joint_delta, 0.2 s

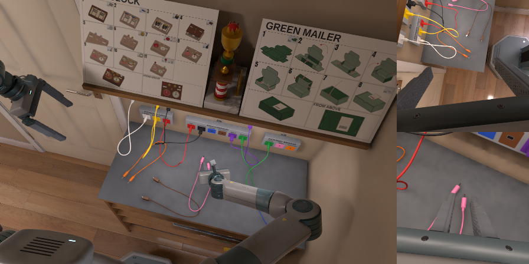R joints 83 50 -123 115 10 -42 92, 650 -232 74, 67 24 -71, 34 -94 0, 31. L joints 119 65 -89 114 121 -85 -19, 504 271 489, 13 -41 -90, -96 -29 0, 128. Torso joints 765. Base. Camera 81 -250 1285, 52 8 -85, 21 -98 4

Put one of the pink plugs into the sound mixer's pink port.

R491495499477492521498500 L500501500501500500500501
